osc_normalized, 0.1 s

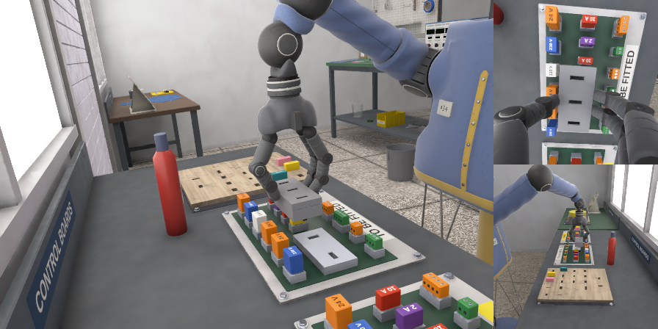R 701 185 1059, -1 0 -100, -100 -6 1, 53, tips 0 -38 176, 15 37 178, -15 37 178. Base. Camera 932 838 1330, -21 -93 -30, -96 25 -11

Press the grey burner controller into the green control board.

[-0.040, 0.115, -0.033, 0.000, 0.000, 0.000, 0.50, 0.000, 0.000, 0.000, 0.000, 0.000, 0.000, 0.000, 0.000, 0.000, 0.000, 0.000, 0.000]
